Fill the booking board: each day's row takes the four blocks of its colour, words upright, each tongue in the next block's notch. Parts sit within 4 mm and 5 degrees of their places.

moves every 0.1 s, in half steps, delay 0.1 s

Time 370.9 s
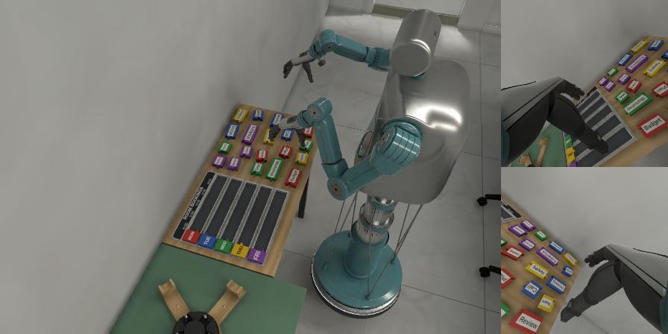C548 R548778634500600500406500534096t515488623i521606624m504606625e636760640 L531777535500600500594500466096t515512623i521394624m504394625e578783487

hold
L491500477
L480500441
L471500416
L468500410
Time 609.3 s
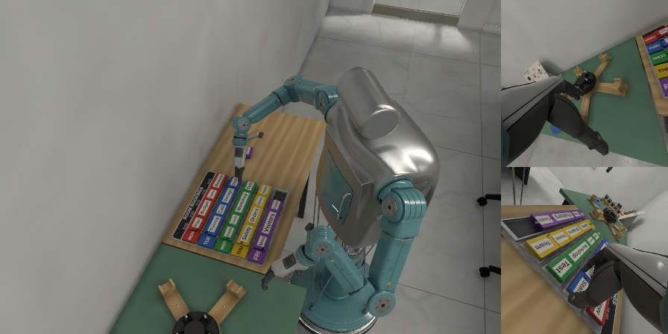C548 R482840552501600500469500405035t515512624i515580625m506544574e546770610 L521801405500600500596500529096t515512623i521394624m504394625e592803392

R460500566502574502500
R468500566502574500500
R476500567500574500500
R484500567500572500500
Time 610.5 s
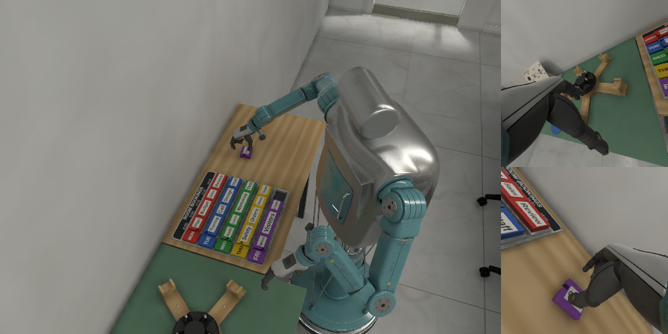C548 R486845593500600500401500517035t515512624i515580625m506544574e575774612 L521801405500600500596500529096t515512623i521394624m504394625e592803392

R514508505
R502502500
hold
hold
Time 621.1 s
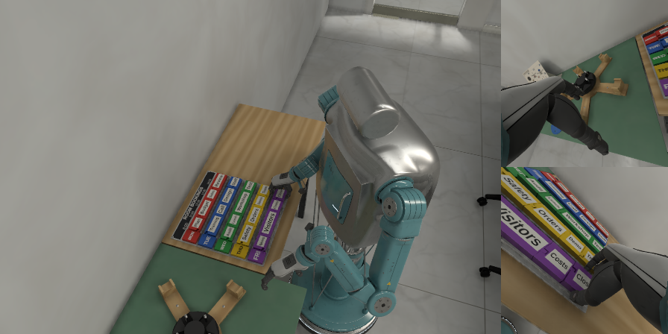C548 R526851528501600499405501532029t514517624i514576625m506545563e592803581 L521801405500600500596500529096t515512623i521394624m504394625e592803392

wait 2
Rt500514498i502487498
Rt500506499i501494499
Rt500499500i500501500
Rt500499500
Rt500498500i500502500
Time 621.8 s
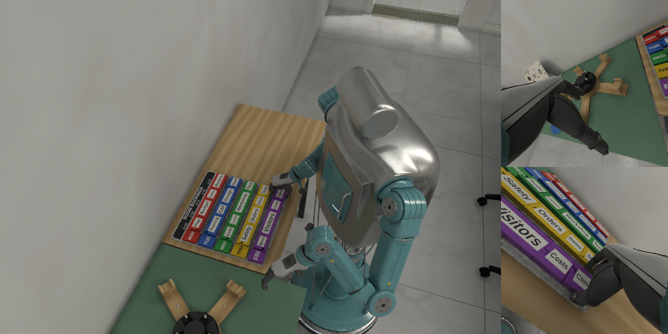C548 R526851528501600499405501532031t514516624i514578625m506545563e592803581 L521801405500600500596500529096t515512623i521394624m504394625e592803392

Rt500498500i500502500
Rt500498500i500503500
Rt500498500
R500498500i500503500
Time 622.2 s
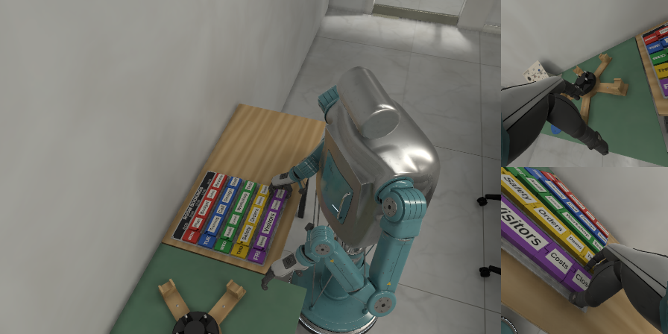C548 R526851528501600499405501532034t514514624i514580625m506545563e592803581 L521801405500600500596500529096t515512623i521394624m504394625e592803392

R500482500
R498460500i500501500m500500501
R487452509i500499500m500499505e484502507
R473460522m500498507
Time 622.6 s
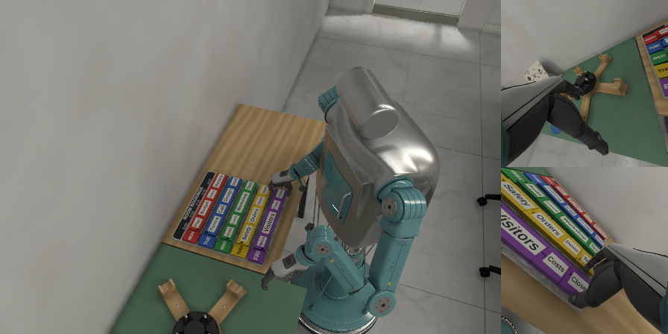C548 R525844529501600499405501532036t514513624i514582625m506545564e591803581 L521801405500600500596500529096t515512623i521394624m504394625e592803392

R447470547t501500500i501499500m500498508
R425474571m500500506
R414476587
R414480593m500501502e450460561
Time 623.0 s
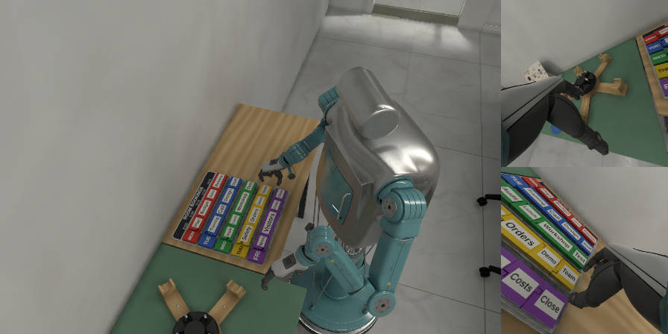C548 R511839542501600499405501531035t515512624i515581625m506543573e582799590 L521801405500600500596500529096t515512623i521394624m504394625e592803392

R420482597e460452564
R427480602e472446560
R449478609e496438558
R470474616
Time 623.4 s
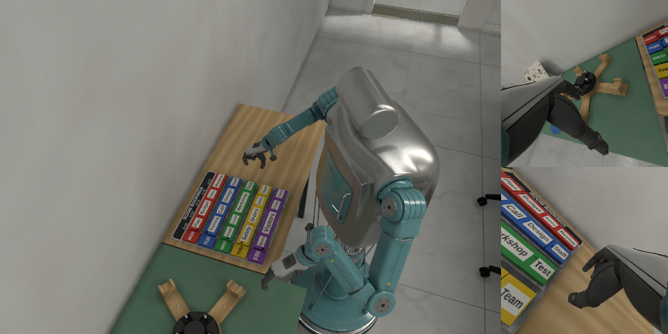C548 R497835560501600499405501531035t515513624i515581625m506544574e576791600 L521801405500600500596500529096t515512623i521394624m504394625e592803392

R503474606
R532476590
R544480563
R538486539
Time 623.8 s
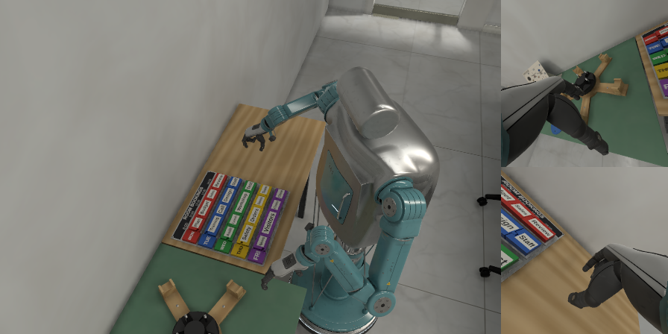C548 R501830582501600499405501531035t515513624i515581625m506544574e589776609 L521801405500600500596500529096t515512623i521394624m504394625e592803392

R521494517
R508500507
hold
hold
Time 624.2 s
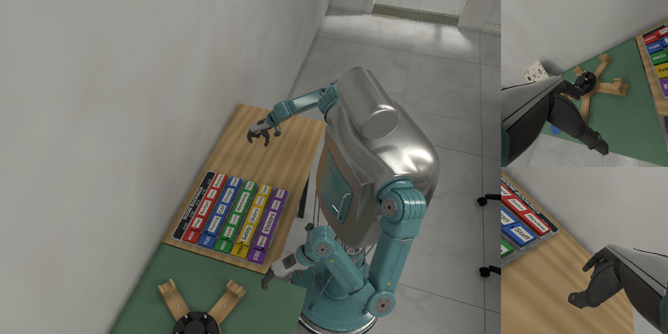C548 R504829585501600499405501531035t515513624i515581625m506544574e593775608 L521801405500600500596500529096t515512623i521394624m504394625e592803392

hold
hold
hold
hold
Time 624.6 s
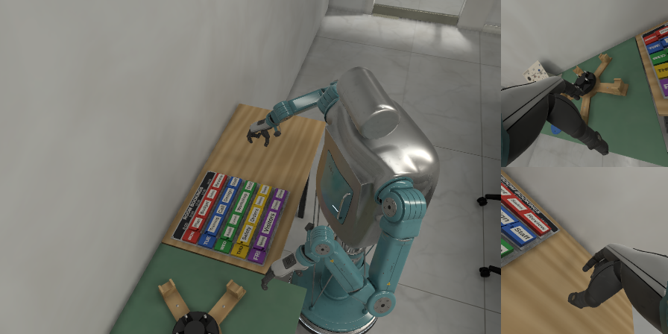C548 R504829585501600499405501532035t515513624i515581625m506544574e593775608 L521801405500600500596500529096t515512623i521394624m504394625e592803392

hold
hold
hold
hold
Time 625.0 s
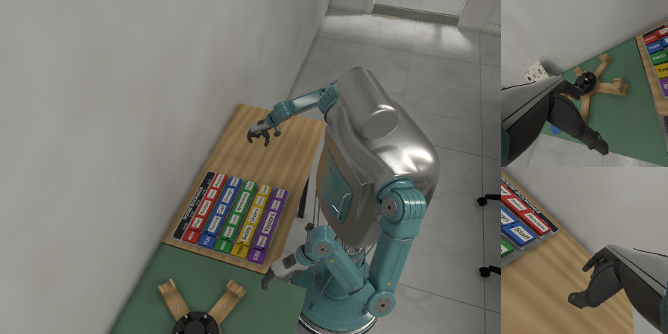C548 R504829585501600499405501532035t515513624i515581625m506544574e593775608 L521801405500600500596500529096t515512623i521394624m504394625e592803392

done
